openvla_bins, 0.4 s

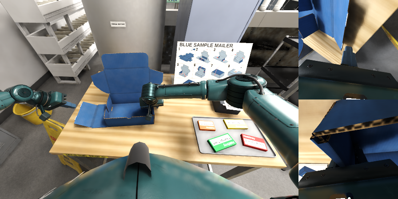R 20 41 664, 9 33 94, -99 13 5, 38. L -398 34 616, 35 26 90, -91 32 26, 0. Base. Head -4 47. Camera 1335, 0 -68 -73

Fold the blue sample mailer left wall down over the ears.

128 128 128 128 128 128 88 130 141 141 128 129 127 0 128 128 128 128 128
